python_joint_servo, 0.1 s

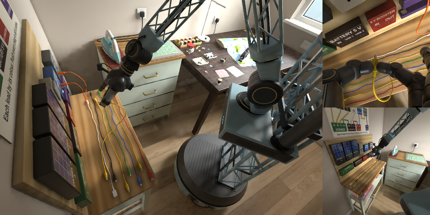R joints 3 27 28 116 -134 -7 -138, 716 323 974, 42 46 -78, 43 -86 -27, 3, tips 0 -16 159, 30 95 176, 0 10 161, -30 94 176. Torso joints 447. Base. Camera 335 702 1519, 18 -64 -75, -92 -37 10
arm.servo_j([0.046, 0.479, 0.485, 2.026, -2.336, -0.118, -2.402])
arm.gripper.move(0.003)
arm.move_thumb(0.000, -0.016, 0.159)
arm.move_index(0.030, 0.095, 0.176)
arm.move_middle(0.000, 0.010, 0.161)
arm.move_ring(-0.030, 0.094, 0.176)
torso.move(0.447)
base.move(0.000, 0.000, 0.000)

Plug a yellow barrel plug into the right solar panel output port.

arm.servo_j([0.206, 0.550, 0.668, 1.982, -2.353, -0.222, -2.429])
arm.gripper.move(0.000)
arm.move_thumb(0.000, -0.001, 0.149)
arm.move_middle(0.000, -0.013, 0.145)
